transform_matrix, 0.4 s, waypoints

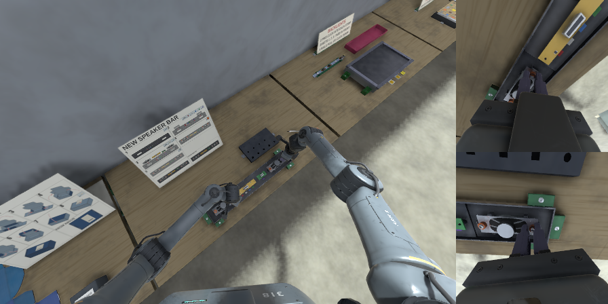R 523 -352 38, 0 0 -100, 74 -68 0, 13. L 310 -24 38, 0 0 -100, -55 -83 0, 13. Base. Head -4 68. Camera 217 -4 944, 37 -3 -93, -7 -100 0
right matrix: 0.677 0.736 0.002 0.523 0.736 -0.677 -0.001 -0.352 0.001 0.003 -1.000 0.038; gripper: 0.013
left matrix: 0.833 -0.554 -0.002 0.310 -0.554 -0.833 -0.002 -0.024 -0.001 0.003 -1.000 0.038; gripper: 0.013
base: 0.000 0.000 0.000
head: -0.070 1.185

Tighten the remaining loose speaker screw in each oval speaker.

right matrix: 0.292 0.956 0.003 0.523 0.956 -0.292 0.000 -0.352 0.001 0.003 -1.000 0.038; gripper: 0.000
left matrix: 0.970 -0.243 -0.001 0.311 -0.243 -0.970 -0.002 -0.025 -0.001 0.003 -1.000 0.037; gripper: 0.000
